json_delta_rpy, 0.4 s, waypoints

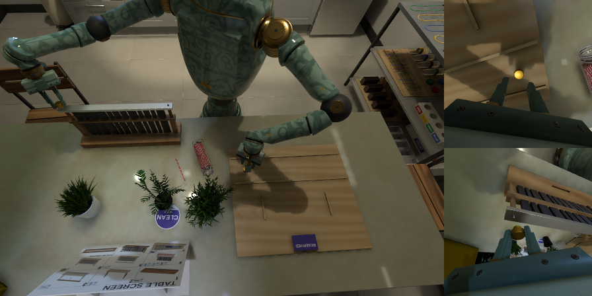R 605 -412 285, 17 35 -92, -91 41 -1, 26. L 323 342 88, 0 1 -100, 10 -99 -1, 39. Base. Camera 754 454 1013, -41 -24 -88, -54 84 2

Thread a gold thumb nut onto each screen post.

{"right": {"position": {"x": -1.1, "y": -3.4, "z": -1.5}, "rotation": {"roll": 0.5, "pitch": -0.1, "yaw": 0.0}, "grip": 0.00}, "left": {"position": {"x": 0.5, "y": -1.0, "z": -8.8}, "rotation": {"roll": 0.1, "pitch": -0.1, "yaw": 0.0}}, "base": {"forward": -0.1, "left": 0.1, "turn_left": 0.0}}
